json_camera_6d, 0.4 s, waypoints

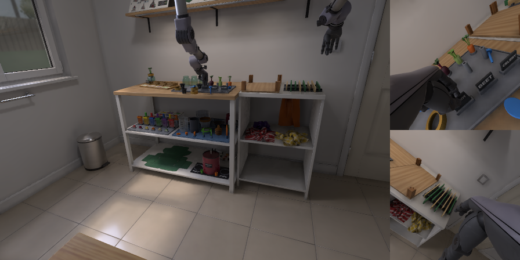R 733 -434 1173, 5 93 37, 39 -36 85, 96, tips 15 -12 123, 26 105 124, 5 106 125, -16 106 122, -40 102 103. L 77 -361 1659, 8 91 41, -49 40 -77, 0, tips 15 -41 124, 21 -55 125, 5 -54 125, -11 -40 62, -27 -37 56. Base. Camera 1206, -6 -93 -37
{"right": {"position": [0.733, -0.434, 1.173], "rotation": [-0.920, -0.099, 0.380, 0.389, -0.364, 0.846], "gripper": 0.096, "thumb": [0.015, -0.012, 0.123], "index": [0.026, 0.105, 0.124], "middle": [0.005, 0.106, 0.125], "ring": [-0.016, 0.106, 0.122], "little": [-0.040, 0.102, 0.103]}, "left": {"position": [0.077, -0.361, 1.659], "rotation": [0.866, 0.142, -0.479, -0.493, 0.398, -0.774], "gripper": 0.000, "thumb": [0.015, -0.041, 0.124], "index": [0.021, -0.055, 0.125], "middle": [0.005, -0.054, 0.125], "ring": [-0.011, -0.040, 0.062], "little": [-0.027, -0.037, 0.056]}, "base": [0.000, 0.000, 0.000]}

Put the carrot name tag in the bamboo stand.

{"right": {"position": [0.733, -0.434, 1.173], "rotation": [-0.920, -0.098, 0.380, 0.389, -0.364, 0.846], "gripper": 0.096, "thumb": [0.015, -0.012, 0.123], "index": [0.026, 0.105, 0.124], "middle": [0.005, 0.106, 0.125], "ring": [-0.016, 0.106, 0.122], "little": [-0.040, 0.102, 0.103]}, "left": {"position": [0.074, -0.407, 1.640], "rotation": [0.867, 0.141, -0.479, -0.492, 0.397, -0.774], "gripper": 0.000, "thumb": [0.016, -0.054, 0.119], "index": [0.020, -0.048, 0.123], "middle": [0.005, -0.048, 0.122], "ring": [-0.011, -0.041, 0.058], "little": [-0.027, -0.038, 0.053]}, "base": [0.000, 0.000, 0.000]}
